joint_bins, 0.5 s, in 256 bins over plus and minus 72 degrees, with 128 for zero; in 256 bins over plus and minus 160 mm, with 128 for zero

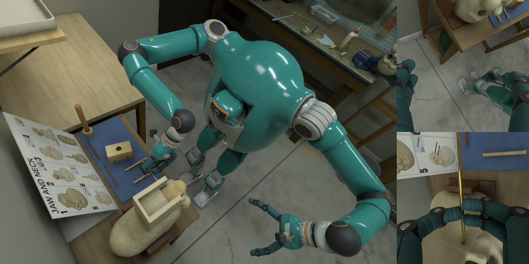R joints 92 33 -75 108 -122 89 94, 476 14 943, 47 1 -88, -88 -1 -47, 0, tips 0 -9 130, 12 7 131, -12 7 131. L joints -12 68 32 123 -76 81 -99, 317 361 966, 26 -53 -80, -54 -77 33, 126, tips 0 75 145, 12 -74 147, -12 -74 147. Torso joints 474. Base. Camera 639 260 1620, -49 -34 -80, -75 63 20

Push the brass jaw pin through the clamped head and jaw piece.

129 124 128 125 128 129 128 0 128 128 128 128 128 128 128 128 128 128 128 128 128 128 128 128 255 128 128 128 128 128 128 128 128 128 128 128 128 128
